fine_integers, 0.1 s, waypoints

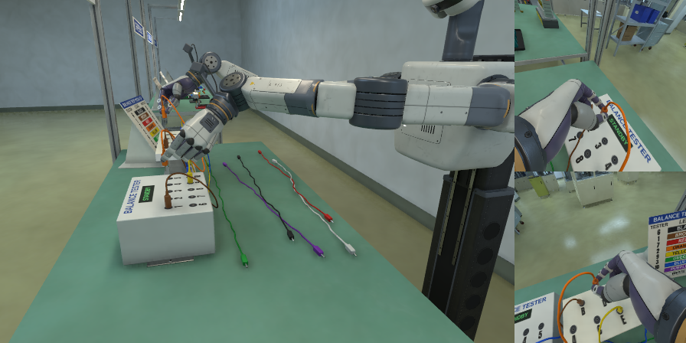R 818 -344 266, 33 58 -74, 82 -57 -8, 1, tips 17 35 124, 17 57 125, 6 46 63, -10 43 56, -22 42 51. L 809 28 218, 69 -25 -68, -27 -96 9, 0, tips 15 -37 124, 17 -59 126, 7 -45 63, -10 -43 56, -22 -42 51. Camera 781 760 421, -22 -92 -33, -97 24 0
81835,-34435,26597,-23318,-11697,-8370,74,1703,3546,12434,1706,5688,12544,636,4551,6269,-986,4296,5589,-2178,4178,5076,80898,2776,21760,27038,-3161,11506,0,1524,-3723,12417,1665,-5857,12556,677,-4494,6285,-980,-4294,5582,-2206,-4201,5113

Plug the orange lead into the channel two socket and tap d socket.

82017,-34466,21197,-23399,-11711,-8463,0,1803,5146,11834,1870,4177,11919,635,4556,6266,-998,4319,5578,-2125,4138,5106,81051,2551,16160,27121,-3355,11468,59,1723,-4516,12166,1749,-5055,12304,668,-4490,6426,-1003,-4242,5732,-2173,-4205,5118
